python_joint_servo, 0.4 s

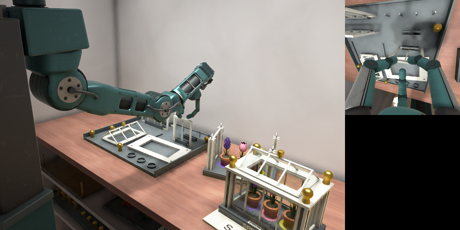R joints 16 63 52 48 -89 133, 693 -56 151, 6 25 -97, -70 -68 -22, 28, tips 0 -22 153, 19 11 152, -19 11 152. Torso joints 588. Base. Camera -392 -540 573, 84 42 -34, 45 -89 2
arm.servo_j([0.287, 1.101, 0.909, 0.837, -1.550, 2.315])
arm.gripper.move(0.028)
arm.move_thumb(0.000, -0.022, 0.153)
arm.move_index(0.019, 0.011, 0.152)
arm.move_middle(-0.019, 0.011, 0.152)
torso.move(0.588)
base.move(0.000, 0.000, 0.000)

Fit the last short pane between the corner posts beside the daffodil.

arm.servo_j([0.287, 1.053, 0.863, 0.841, -1.487, 2.246])
arm.gripper.move(0.020)
arm.move_thumb(0.000, -0.018, 0.151)
arm.move_index(0.014, 0.008, 0.150)
arm.move_middle(-0.014, 0.008, 0.150)
